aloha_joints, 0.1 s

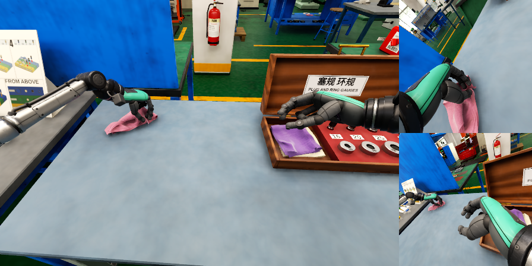R joints 85 84 -84 115 137 -30 14, 487 -179 174, -11 86 -50, 99 12 -1, 26, tips 15 26 124, 23 68 125, 6 67 125, -10 40 66, -22 39 59. L joints 72 47 -64 71 88 -52 -26, 652 250 27, 5 -4 -100, -77 64 -7, 7, tips 15 -35 124, 24 -57 126, 6 -56 126, -10 -40 66, -21 -39 59. Torso joints 229. Base. Head 4 36. Camera 149 6 444, 72 6 -70, 7 -100 -1
[1.258, 0.827, -1.111, 1.236, 1.537, -0.914, -0.458, 0.07, 0.015, -0.035, 0.124, 0.024, -0.057, 0.126, 0.006, -0.056, 0.126, -0.010, -0.040, 0.066, -0.021, -0.039, 0.059, 1.485, 1.463, -1.467, 1.999, 2.383, -0.532, 0.244, 0.27, 0.015, 0.026, 0.124, 0.023, 0.068, 0.125, 0.006, 0.067, 0.125, -0.010, 0.040, 0.066, -0.022, 0.039, 0.059, 0.229, 0.000, 0.000, 0.000, 0.071, 0.627]

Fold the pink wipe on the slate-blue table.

[1.258, 0.827, -1.111, 1.236, 1.537, -0.914, -0.458, 0.00, 0.015, -0.039, 0.124, 0.024, -0.051, 0.126, 0.006, -0.050, 0.126, -0.010, -0.040, 0.066, -0.021, -0.039, 0.060, 1.485, 1.463, -1.467, 1.999, 2.383, -0.532, 0.244, 0.28, 0.015, 0.026, 0.124, 0.023, 0.067, 0.125, 0.006, 0.067, 0.125, -0.010, 0.040, 0.066, -0.021, 0.039, 0.059, 0.229, 0.000, 0.000, 0.000, 0.070, 0.627]
